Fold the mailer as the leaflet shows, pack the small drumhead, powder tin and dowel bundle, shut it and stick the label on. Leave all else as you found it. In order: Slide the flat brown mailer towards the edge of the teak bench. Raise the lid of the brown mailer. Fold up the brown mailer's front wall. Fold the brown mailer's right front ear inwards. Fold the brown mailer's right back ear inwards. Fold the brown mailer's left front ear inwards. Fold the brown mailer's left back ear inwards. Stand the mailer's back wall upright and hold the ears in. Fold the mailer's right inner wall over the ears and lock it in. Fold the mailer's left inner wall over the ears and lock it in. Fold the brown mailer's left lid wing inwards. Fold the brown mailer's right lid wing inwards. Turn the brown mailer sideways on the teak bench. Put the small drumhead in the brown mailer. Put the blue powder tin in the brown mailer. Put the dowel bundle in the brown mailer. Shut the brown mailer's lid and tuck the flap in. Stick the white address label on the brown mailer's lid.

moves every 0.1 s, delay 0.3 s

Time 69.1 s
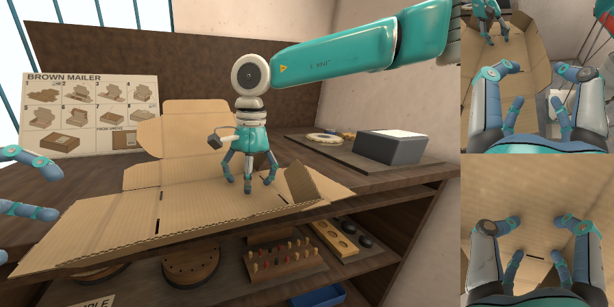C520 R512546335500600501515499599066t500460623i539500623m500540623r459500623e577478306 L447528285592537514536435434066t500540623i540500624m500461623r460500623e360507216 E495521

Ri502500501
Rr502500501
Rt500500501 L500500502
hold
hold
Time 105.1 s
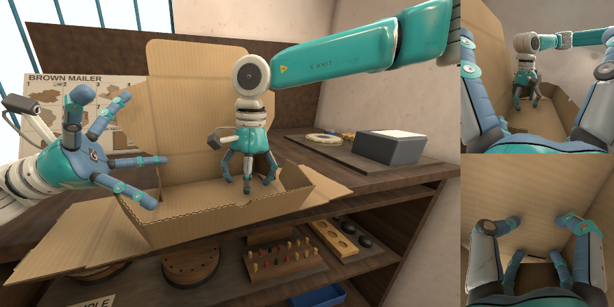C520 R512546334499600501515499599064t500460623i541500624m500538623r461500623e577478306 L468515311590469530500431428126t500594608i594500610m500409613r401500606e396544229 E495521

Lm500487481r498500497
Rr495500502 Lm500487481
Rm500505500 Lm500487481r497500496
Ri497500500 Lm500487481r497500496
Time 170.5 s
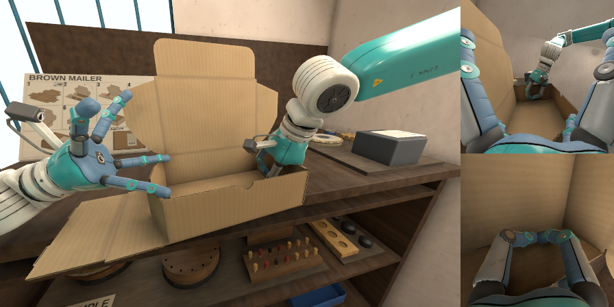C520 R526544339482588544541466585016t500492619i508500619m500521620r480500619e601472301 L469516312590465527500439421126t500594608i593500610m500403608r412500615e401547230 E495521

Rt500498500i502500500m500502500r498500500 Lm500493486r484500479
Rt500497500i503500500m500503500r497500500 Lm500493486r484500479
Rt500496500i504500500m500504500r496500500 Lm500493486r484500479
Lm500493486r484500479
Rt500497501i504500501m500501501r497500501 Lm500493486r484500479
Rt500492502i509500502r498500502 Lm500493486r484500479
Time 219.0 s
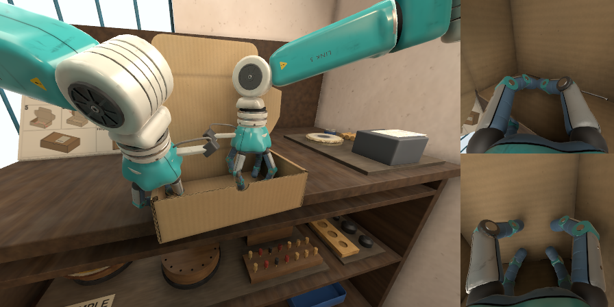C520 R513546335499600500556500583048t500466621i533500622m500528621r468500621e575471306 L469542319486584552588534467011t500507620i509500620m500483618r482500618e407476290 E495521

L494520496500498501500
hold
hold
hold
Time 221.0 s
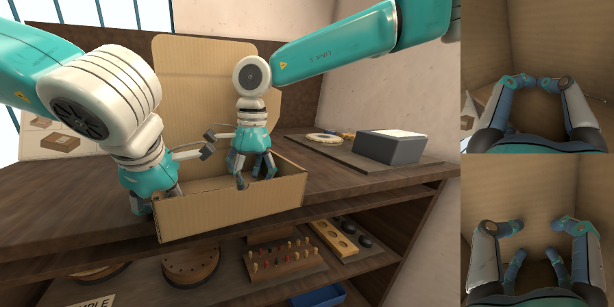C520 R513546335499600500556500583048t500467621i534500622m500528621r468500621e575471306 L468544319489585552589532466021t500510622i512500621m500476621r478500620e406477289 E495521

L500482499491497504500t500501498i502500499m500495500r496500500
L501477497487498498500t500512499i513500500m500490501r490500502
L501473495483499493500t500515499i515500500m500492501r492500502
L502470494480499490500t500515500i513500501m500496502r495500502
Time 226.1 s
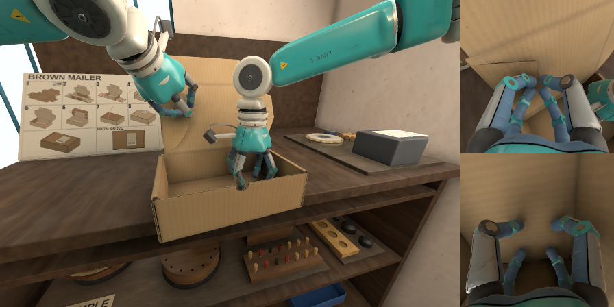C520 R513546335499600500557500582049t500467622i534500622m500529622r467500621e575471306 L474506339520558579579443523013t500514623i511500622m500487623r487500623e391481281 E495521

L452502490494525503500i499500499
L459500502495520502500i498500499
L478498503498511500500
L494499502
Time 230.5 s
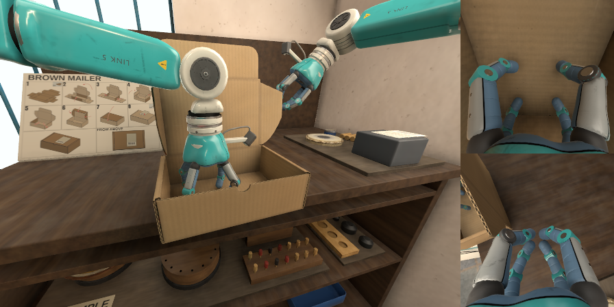C520 R537506373436577507561545565013t500487623i513500623m500513623r487500623e596469302 L490546321500600501591500459072t500543623i543500622m500457622r457500622e425478293 E495521

hold
R501499501 Li501500502r500500502
Lm500500502
Li502500502
L499512498
L499512498
R495499494
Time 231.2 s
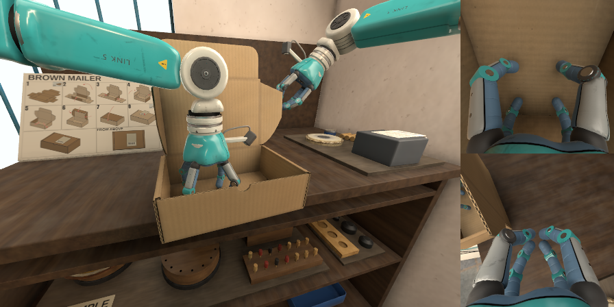C520 R537506373436577507561545565013t500487623i513500623m500513623r487500623e596469302 L490546321500600501591500459072t500543623i542500623m500457623r457500623e425478293 E495521

R484499481500502500500 Li503500501
R484499469500503500500
R497498463500503501500
R507499461500506502500 Li504500501m500499500
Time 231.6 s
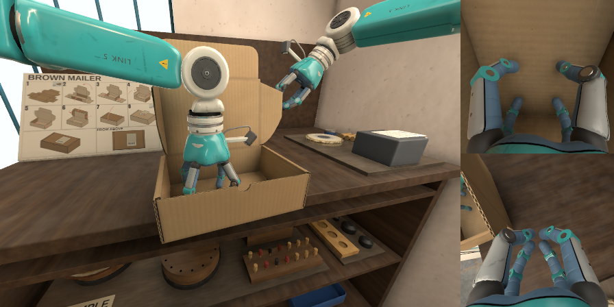C520 R534506369436577508562545564013t500487623i513500623m500513623r487500623e600469301 L490546321500600501591501459072t500543623i542500623m500457624r457500623e425478293 E495521

R505499459500512503500
R496498460500517504500e534483473
R485497464501520505500e521479480 Lr501500501
R476498471502520505500e507479490 Lt500500499
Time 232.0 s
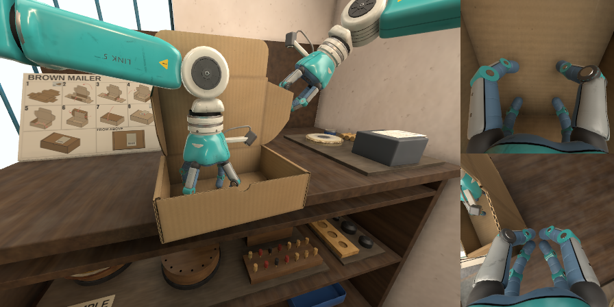C520 R535506355436576513566546559013t500487623i513500623m500513623r487500623e612467294 L490546321500600501591501459072t500543623i542500623m500457623r457500623e425478293 E495521

R468499481502519505500t500497501e492484503 Li505500501
R462498492502519505500e482496514
R460498504502519504500t500496502e473507522 Le501504500
R461499516503519504500t500495502e467513526 Lt500500501
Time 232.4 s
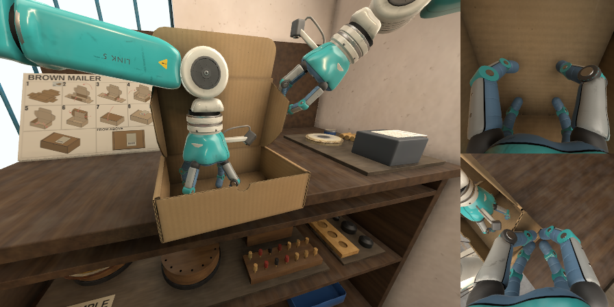C520 R527505342438570536578550537010t500489622i513500623m500513623r487500623e621457286 L490546321500600501591500459072t500543623i542500623m500457623r457500623e425478293 E495521

R466502526503515503500t500494503e463512525
R472505531502510502500e466511521 Li506500501
R483504524 Li506500502
R494502509t500501499i502500501
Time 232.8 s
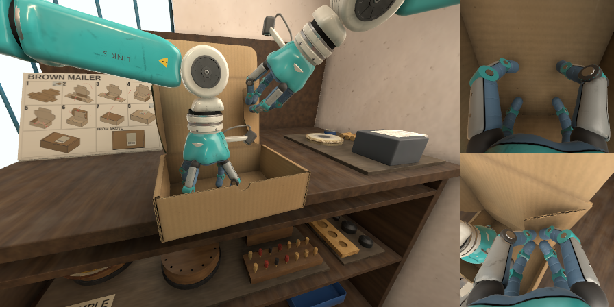C520 R512505347446565553582554518013t500486623i512500623m500513623r487500623e608461296 L490546321500600501591500459072t500543623i542500623m500457623r457500623e425477294 E495521

R513497488500495499500t500502499i503500502
R532494470498489498500t500502499i504500502
R545495472497485497500i504500502 Li507500501
R548499484497482496500t500501500
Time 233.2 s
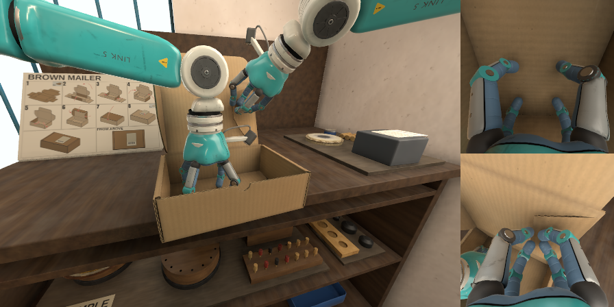C520 R508506352447564555583554516015t500485624i511500622m500513623r487500623e603463299 L490546321500600501591500459072t500543623i542500623m500457623r457500623e425477294 E495521

R546501498497481495500t500501500i500500499
R541501514497482496500i499500499e520515486
R536500526498483496500e508530499
R527501524498486497500 Li507500501
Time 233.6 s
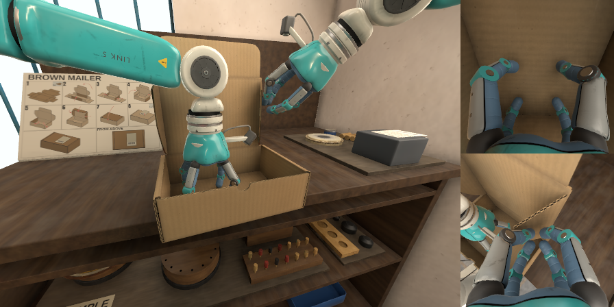C520 R529505342439570538579550535013t500487623i514500624m500513623r487500623e622458286 L490546321500600501591500459072t500543623i542500623m500457623r457500623e425477294 E495521

R513500512499492499500 Lt500500499
hold
Li508500502
hold
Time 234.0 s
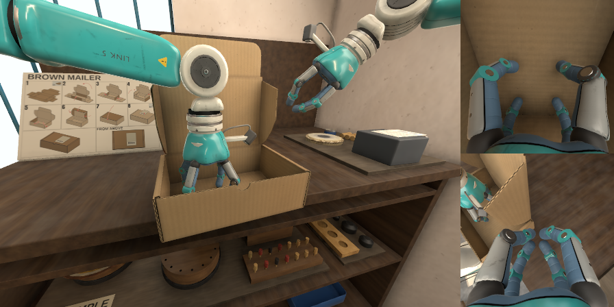C520 R540505350436573524573549548013t500487623i513500623m500513623r487500623e624466285 L490545321500600501591500459072t500543623i542500623m500457623r457500623e425477293 E495521

R511500496501496502500 L499505498t500493500i495500501m500507500r508500500
R535502487501487507500 L499492498t500488500i489500500m500512500r512500500
R555503479502481512500 L499479496500500501500t500489501i488500500m500512500r512500500
R562502476503479514500 L500467493503501501500t500490501i487500500m500511500r511500500
R549500479503482512500 L499464489505501502500t500493498i489500497m500511497r511500497
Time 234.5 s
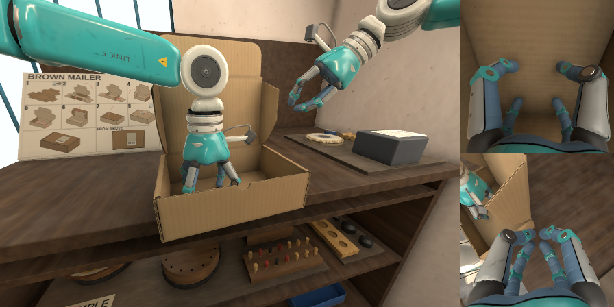C520 R543505348433571521569550552013t500487623i513500623m500513623r487500623e628469281 L490545321500600501591500459066t500539623i542500624m500460623r460500623e425476293 E495521

R524499489501490506500 L498466488506501502500t500498500i497500500m500502500r502500500
L496468488506501502500t500492498i490500497m500510497r510500497
R499499499500499500500 L492470487506502502500t500483493i476500489m500523490r523500490
L485476487505502502500t500498499i496500499m500504499r504500499
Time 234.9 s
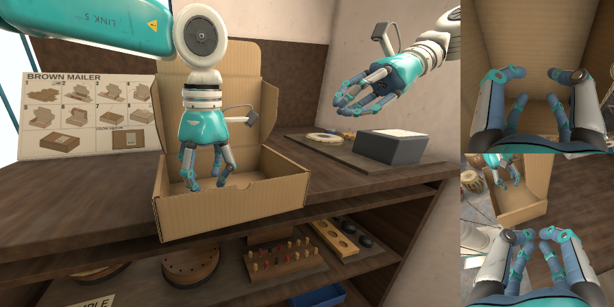C520 R565506340418557504544558569013t500487623i513500623m500513623r487500623e636474271 L489532318498600505591504458040t500527622i527500622m500474622r474500622e422467293 E495521

L476485490504501502500t500507503i509500504m500491504r491500504
L470494491i514500506m500486506r486500506
L469500492502501501500
L474506493
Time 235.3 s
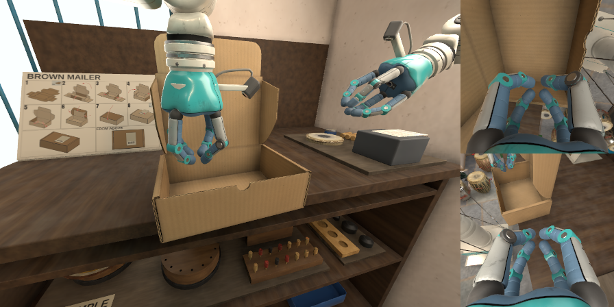C520 R565506339418557502542558570013t500487623i513500623m500513623r487500623e636475271 L486522313496599513590509457015t500516619i512500617m500487617r487500617e418461291 E495521

L484512495t500501500m500499500
L493518498
L499520499
L500520499
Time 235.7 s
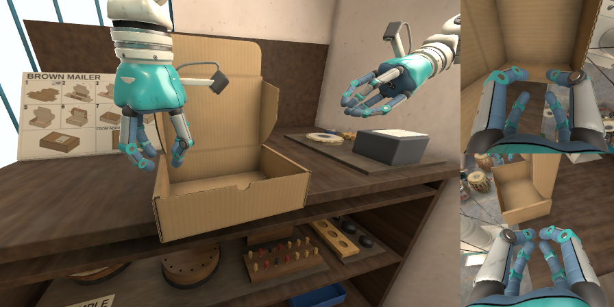C520 R565506339418557502542558569013t500487623i513500623m500513623r487500623e636475271 L473523310495598517589512456039t500526623i526500623m500474623r474500623e405460288 E495521

R500499499 L500520499
L500516499
L501508499
hold
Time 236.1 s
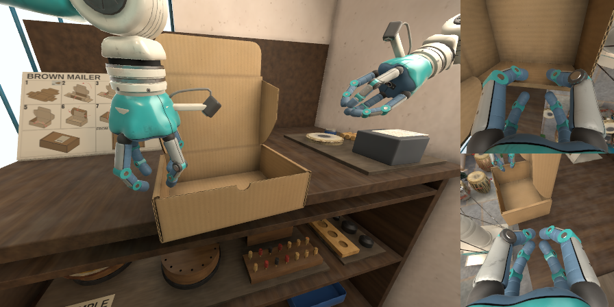C520 R565506339418557502542558569013t500487623i513500623m500513623r487500623e636475271 L472532310494599516589512456039t500527623i526500623m500474623r474500623e405466288 E495521

hold
hold
hold
hold
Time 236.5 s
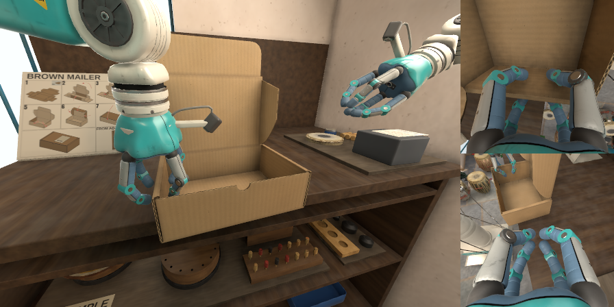C520 R565506339418557502542558569013t500487623i513500623m500513623r487500623e636475271 L472535309494599516589512456039t500527623i526500623m500474623r474500623e406467289 E495521

R500499498 L499497498
hold
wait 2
R515499488497512495500 Lt500495500i495500500m500505500r505500500
R530500476494524490500
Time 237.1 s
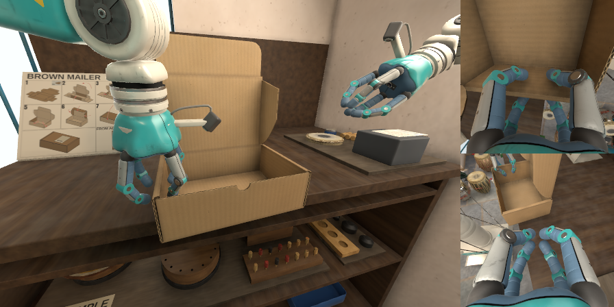C520 R565506339418557502542558569013t500487623i513500623m500513623r487500623e636475271 L472535309494599516589512456039t500527623i526500623m500474623r474500623e405467288 E495521

R536499469492529488500 Lt500495500i495500500m500505500r505500500
R534499470492529488500 Lt500495500i495500500m500505500r505500500
R533500473492529488500 Lt500495500i495500500m500505500r505500500
R534500473492529488500 Lt500495500i495500500m500505500r506500500
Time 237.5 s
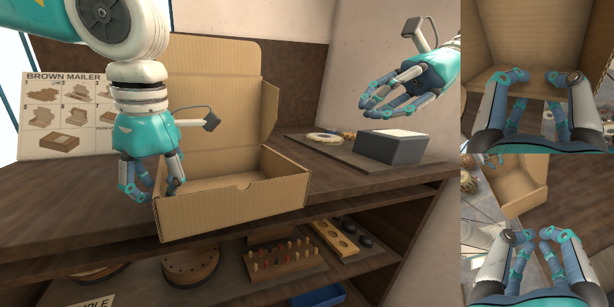C520 R575507332428567519566556550013t500487623i513500623m500513623r487500623e644464256 L472535309494598516589512456030t500522623i522500623m500478623r478500623e405467289 E495521

R534499472492529488500 Lt500495500i495500500m500505500r506500500
R533500472491529488500 Lt500495500i495500500m500505500r506500500
R533500473491529488500 Lt500495500i495500500m500505500r506500500
R532500476492527489500 Lt500499499i499500499m500502499r502500499
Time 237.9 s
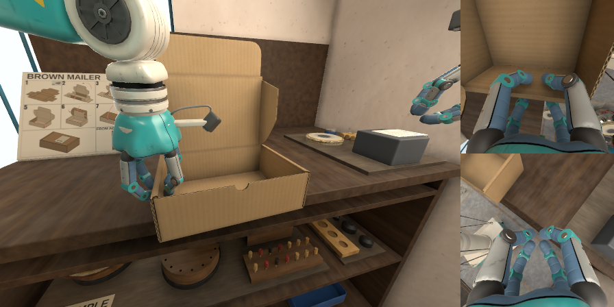C520 R589507322451580535587547515013t500487623i513500623m500513623r487500623e645452241 L472535309494599516589512456021t500517623i517500623m500483623r483500624e405467289 E495521

R520500485495517493500 Lt500493496i490500495m500510495r511500494
R507499494 Lt500487492i481500489m500519489r520500488
R501499499500501500500 L500500500t500483490i476500485m500524485r525500484
Lm500522486r523500485
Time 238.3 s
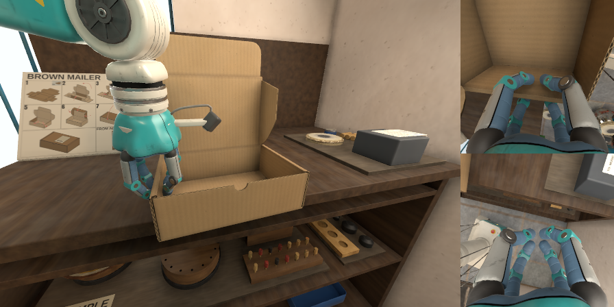C520 R603508311481590539591531473013t500487623i513500623m500513623r487500623e643441227 L472535309494598516589512456015t500514623i514500623m500486623r486500624e406467289 E495521

hold
L500497499
L501489497
L501480495
L502475494
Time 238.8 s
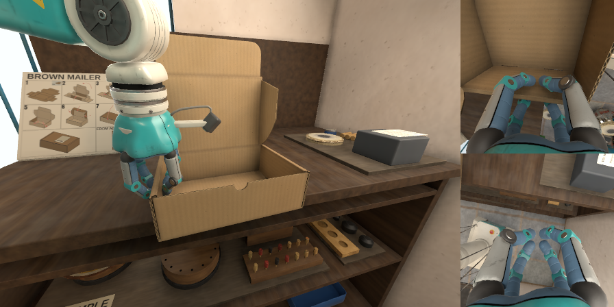C520 R604508311482590540591531472013t500487623i513500623m500513623r487500623e642440227 L472535309494599516589512456011t500512622i513500622m500488622r488500623e405467288 E495521

L502476495
L501484496
hold
hold
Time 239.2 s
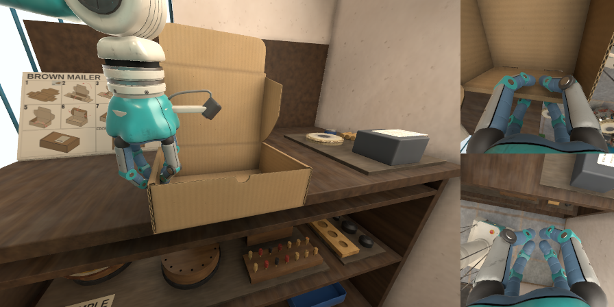C520 R604508311482590540591531472013t500487623i513500623m500513623r487500623e642441227 L472527307494599516589512456011t500512622i513500622m500488622r488500623e405462288 E495521

hold
B500500501
B501500506
B501500513
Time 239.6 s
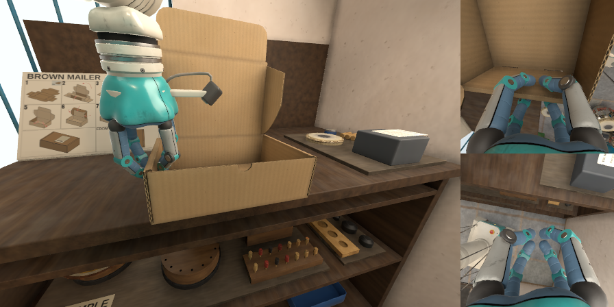C520 R604508311482590539591531472013t500487623i513500623m500513623r487500623e642441227 L472525307494599516589512456011t500512622i513500622m500488622r488500623e405461288 E495521

B502500521
B503501528
R499499500 L499498499 B503502534
B503503539
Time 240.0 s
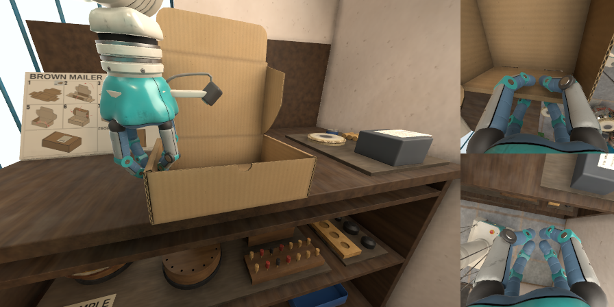C521 R604508311482590539591531472013t500487623i513500623m500513623r487500623e642440228 L473525307494599516589512456011t500512622i513500622m500488622r488500623e405461287 E495521

B504504544
L500499500 B505505548
B506507552
B507508556
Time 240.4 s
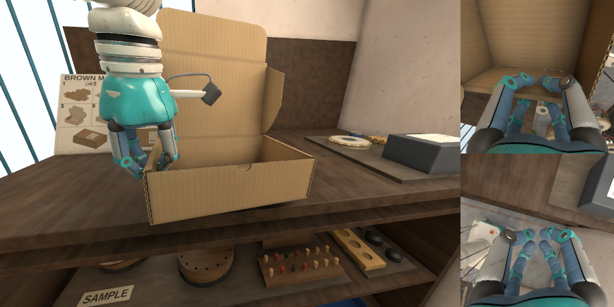C520 R603508311482590540591531472013t500487623i513500623m500513623r487500623e642441230 L472525307494599516589513456011t500512622i513500622m500488622r488500623e404461286 E495521

R499499500 L499499500 B507510558
B507512561
Li478501486r522501486 B507514566
Li478501486m500521487r522501486 B508516569
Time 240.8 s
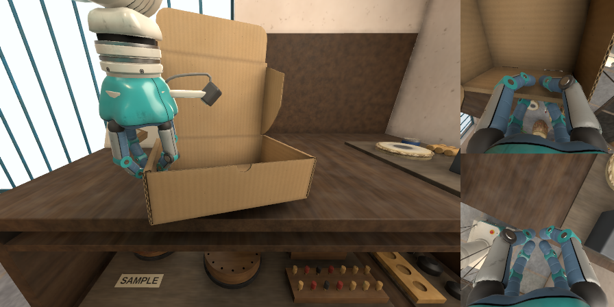C520 R603508311482590540591531472013t500487623i513500623m500513623r487500623e642441231 L472525307494599516589512456011t500512622i513500622m500488622r488500623e403461286 E495521

Li478501486r522501486 B509518573
R499499501 Li478501486r522501486 B510520573
Li478501486r522501486 B511522571
Li478502485r522502485 B512525570
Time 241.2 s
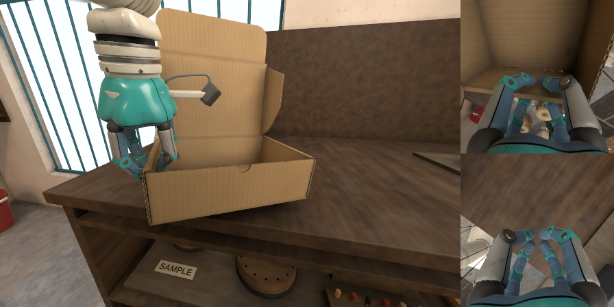C520 R603508311482590540591531472013t500487623i513500623m500513623r487500623e642441227 L472525307494599516589513456011t500512622i513500622m500488622r488500623e405461288 E495521

Li478502486r522502486 B513527567
Li478502486r522502486 B513529565
Li478502486r522502486 B513532564
Li478502486r522502486 B513534562
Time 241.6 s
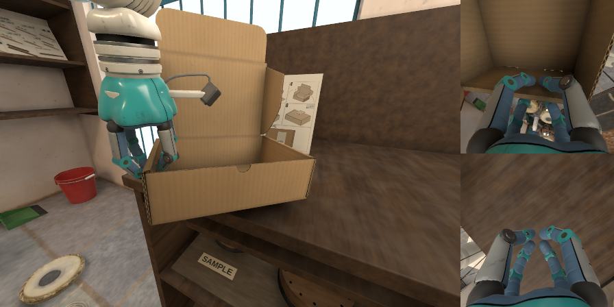C520 R603508311482590539591531472013t500487623i513500623m500513623r487500623e642441233 L472525307494599516589512456011t500512622i513500622m500488622r488500623e403461285 E495521

Li478502485r522502486 B512536562
L499498500i478502485r522502486 B511538560
R500498499 Li478502485r522502486 B510541557
Li478502486r522502486 B510543553
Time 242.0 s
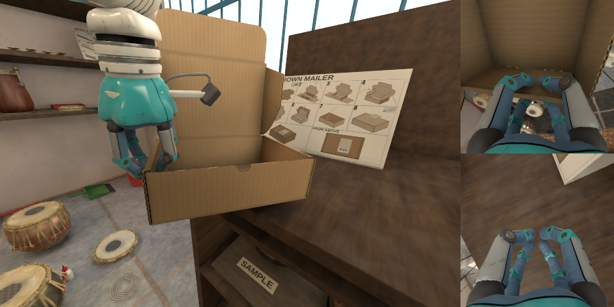C520 R603508311482590539591531472013t500487623i513500623m500513623r487500623e642441232 L472525307494599516589512456011t500512622i513500622m500488622r488500623e403461285 E495521

L500499500i478502486r522502486 B510545550
Li478502486r522502486 B509547546
Li478502486r522502486 B507549542
R500499499 Li478502485r522502486 B506551536
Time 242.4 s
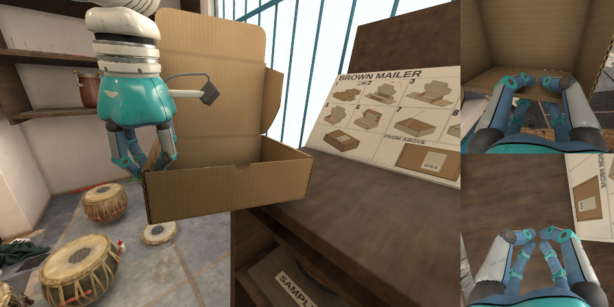C520 R603508311482590539591531472013t500487623i513500623m500513623r487500623e642441232 L472525307494599516589512456011t500512622i513500622m500488622r488500623e403461286 E495521

Li478502485r522502486 B506553531
Li478502486r522502486 B505555526
Li478502486r522502486 B503556520
Li478502485r522502486 B502558514
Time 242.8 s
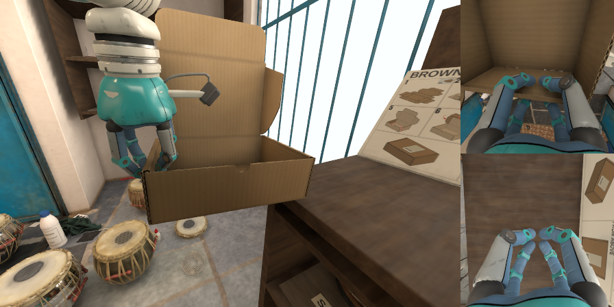C520 R603508311482590540591531472013t500487623i513500623m500513623r487500623e642441231 L472525307494599516589512456011t500512622i513500622m500488622r488500623e403461287 E495521

Li478502485r522502486 B501559507
R500499499 Li478502485r522503486 B500560501
Li478503486r522503486 B499561495
R501498497 L501498498i478503485r522503486 B497562488
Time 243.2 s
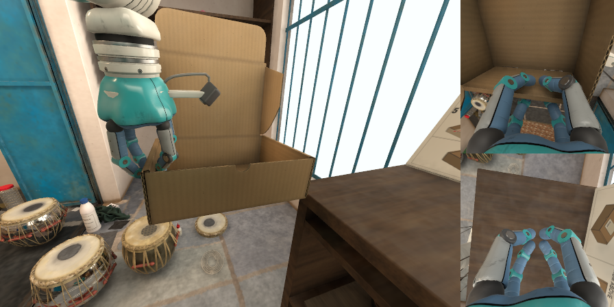C520 R603508311482590539591531472013t500487623i513500623m500513623r487500623e642441229 L472525307494599516589512456011t500512622i513500622m500488622r488500623e404461287 E495521

Li478503485r522503486 B494562487
Li478503485r522503486 B485561506
R499499500 Li478503485r522503486 B472557539
R498498499 L498498499501500499500i478503485r522503486 B462556553
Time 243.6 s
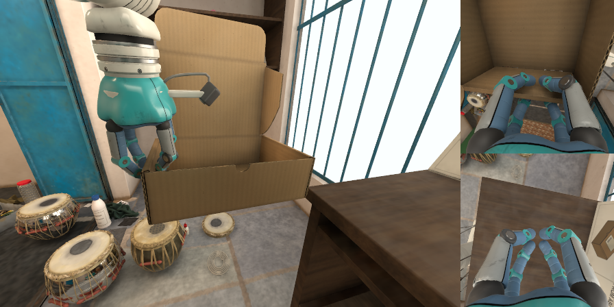C521 R603508311482590539591530472013t500487623i513500623m500513623r487500623e643440224 L472525307494599516589512456011t500512622i513500622m500488622r488500623e406461288 E495521

R499497498 Li478503485r522503486 B452555563
L500498498i478503485r522503486 B444555570
Li478503485r522503486 B438554576
L499498499i478503485r522503486 B433554579
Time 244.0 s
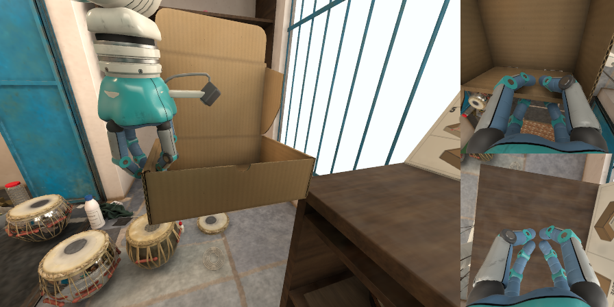C521 R603508311482590539591531472013t500487623i513500623m500513623r487500623e643441226 L472525307494599516589512456011t500512622i513500622m500488622r488500623e405461287 E495521

Li478503485r522503486 B431554581
Li478503485r522503486 B433555580
Li478503485r522503486 B437556577
Li478503485r522503486 B443556574
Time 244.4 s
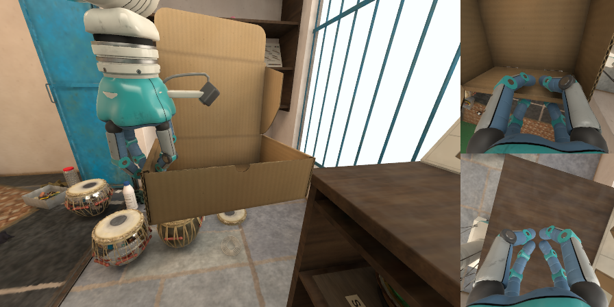C520 R603508311482590539591531472013t500487623i513500623m500513623r487500623e643441227 L472525307495598516589512456011t500512622i513500622m500488622r488500623e404461287 E495521

Li478503485r522503486 B452557567
Li478503485r522503486 B463558558
Li478503485r522503486 B477559549
L501499501i478503485r522503486 B491559540
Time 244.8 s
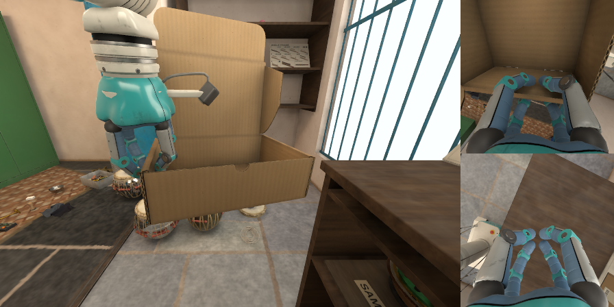C520 R603508311482590540591531472013t500487623i513500623m500513623r487500623e643441227 L472525307495598517589512456011t500512622i513500622m500488622r488500623e403461285 E495521

R500500501 L501500502i478503485r522503486 B500559529
R500500501 Li478503485r522504486 B504559515
R501499499 Li478503485r522504486 B505560488
L502498499i478503485r522504486 B505561461
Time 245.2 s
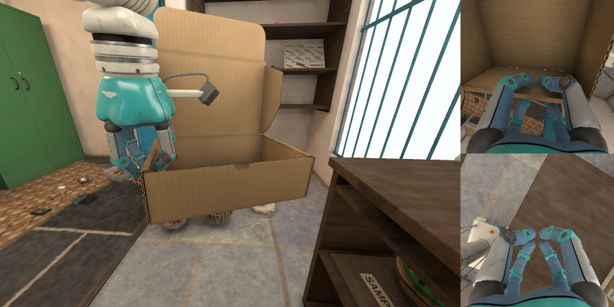C520 R603508311482590540591531472013t500487623i513500623m500513623r487500623e642441230 L472525307495598517589512456011t500512622i513500622m500488622r488500623e403461286 E495521

R504498495 Li478504485r522504486 B503559461
Li477504485m501520487r522504486 B501555480
Li478504485m501520487r522504486 B502555470
L501499500i478504485m501520487r522504486 B503554456
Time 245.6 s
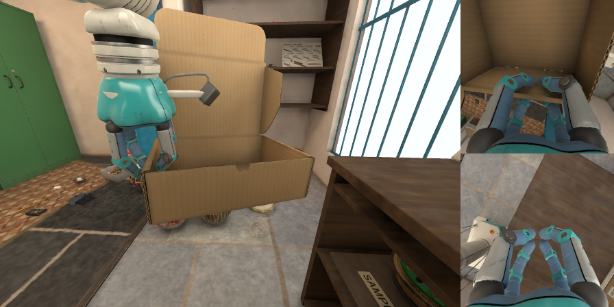C520 R603508311482590539591530472013t500487623i513500623m500513623r487500623e642441227 L472525307495599516589512456011t500512622i513500622m500488622r488500623e405461287 E495521

Li478504485m501520487r522504486 B502552454
Li478504485m501520487r522504486 B502550450
R500499501 L500499501i478504485m501520487r522504486 B502549436
R501499500 Li477504485m501520487r522504486 B501548421
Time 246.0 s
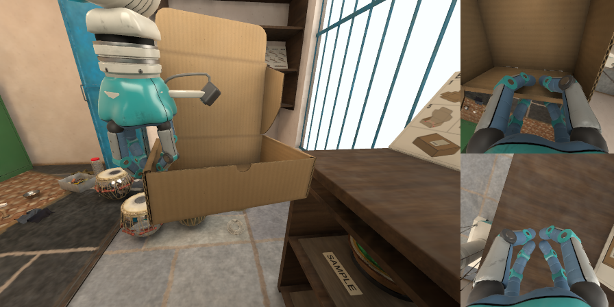C520 R603508311482590540591531472013t500487623i513500623m500513623r487500623e642440227 L472525307495598516589512456011t500512622i513500622m500488622r488500623e405461288 E495521

R502499498500501500500 Li478504485m501520487r522504486 B498546418
Li477504485m501520487r522504486 B496541428
Li477504485m501520487r522504486 B495539429
R500499501 L500499501i477504485m501520487r522504486 B495537421
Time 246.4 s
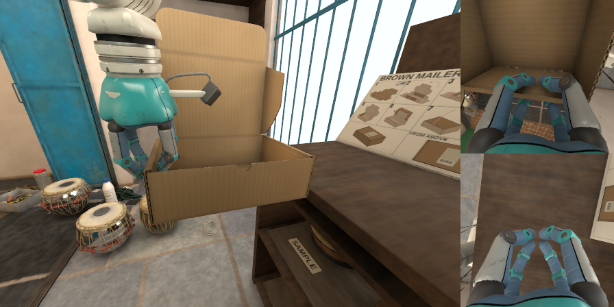C520 R604508311482590539591531472013t500487623i513500623m500513623r487500623e642440222 L472525307495598516589512456011t500512622i513500622m500488622r488500623e407461290 E495521

L502498499501501500500i477504485m501520487r522504486 B494535420
Li477504485m501520487r522504486 B493530433
Li477504485m501520487r522504486 B493528437
Li477504485m501520487r522504486 B495525438
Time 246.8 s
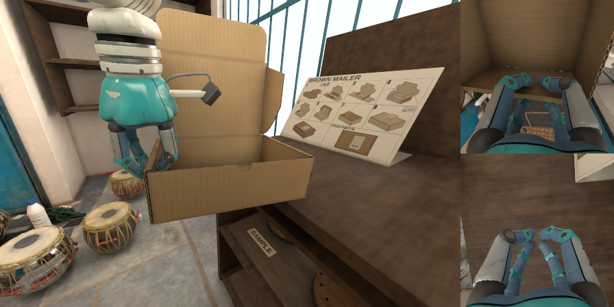C520 R604508310482590540591531471013t500487623i513500623m500513623r487500623e642440222 L473525307495598516589512456011t500512622i513500622m500488622r488500623e407461290 E495521

Li477504485m501520487r522504486 B496523441
Li477504485m501520487r522504486 B497521442
Li477504485m501520487r522504486 B497520445
Li477504485m501520487r522504486 B498517452
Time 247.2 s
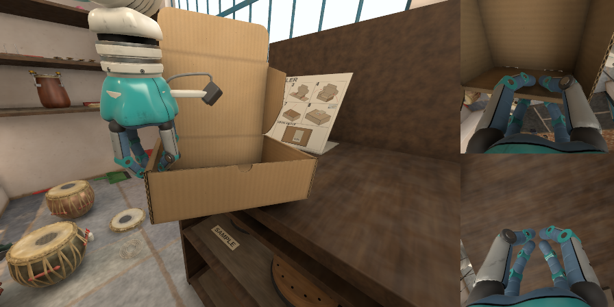C520 R604508311482590540591531471013t500487623i513500623m500513623r487500623e642440223 L473525307494598517589513456011t500512622i513500622m500488622r488500623e407461290 E495521

Li477504485m501520487r522504486 B498516461
R499499501 Li477504485r522504486 B499514466
Li477504485r522504486 B500513474
R500499501500499500500 Li477504485m501520488r522504486 B500512483
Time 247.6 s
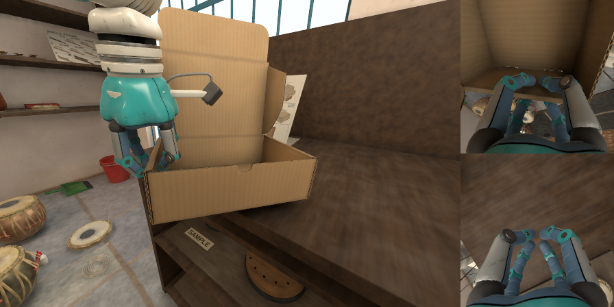C520 R604508311482590540591531471013t500487623i513500623m500513623r487500623e642440224 L473525307494598517589513456011t500512622i513500622m500488622r488500623e406461289 E495521

Li477504485m501520488r522504486 B500512489
L500498498i477504485m501520488r522504486
Li477504485m501520488r522504486
Li477504485m501520488r522504486
